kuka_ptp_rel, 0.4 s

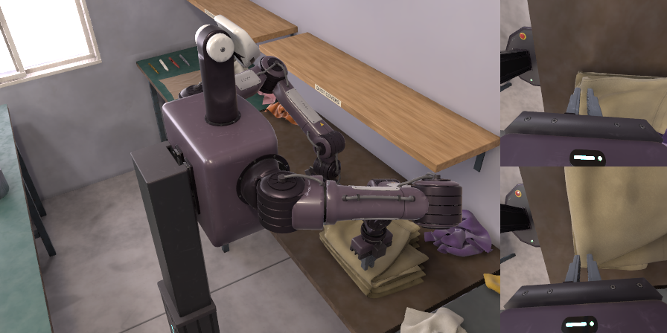R joints 89 32 -125 104 -52 -8 69, 405 -128 92, 0 5 -100, 100 0 0, 12. L joints 87 25 -121 101 -56 -8 73, 408 85 98, 0 -5 -100, 100 0 0, 12. Torso joints 835. Base. Camera -269 -855 1176, 33 73 -59, 89 -45 -7

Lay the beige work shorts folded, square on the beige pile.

R: PTP_REL {A1 -0.65, A2 -0.21, A3 -0.10, A4 -0.62, A5 0.39, A6 -0.26, A7 -0.37}
L: PTP_REL {A1 -0.56, A2 -0.03, A3 -0.25, A4 -0.36, A5 0.46, A6 -0.37, A7 -0.34}
